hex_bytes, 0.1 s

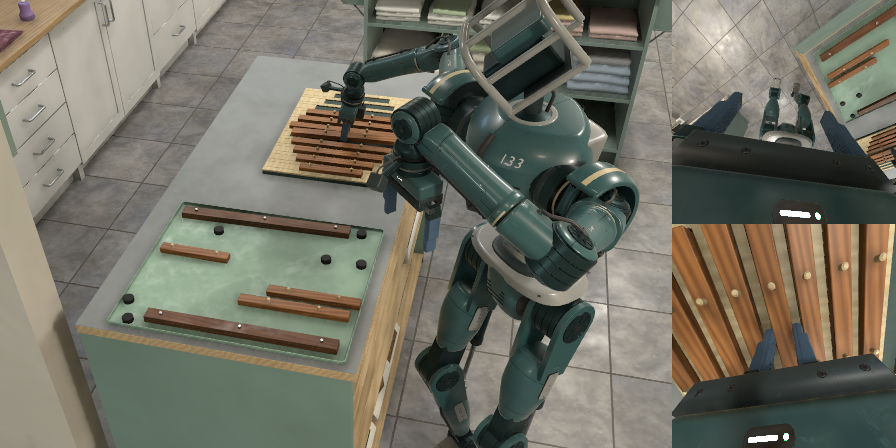R 11 1256 1974, -15 98 13, 23 -9 97, 25. L 115 850 1043, 0 100 0, -50 0 87, 110. Base. Camera 1297, -1 63 78, 100 1 0

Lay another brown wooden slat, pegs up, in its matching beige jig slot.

80D7FD8167EF7F97FCFFF800800800800800800000800800800
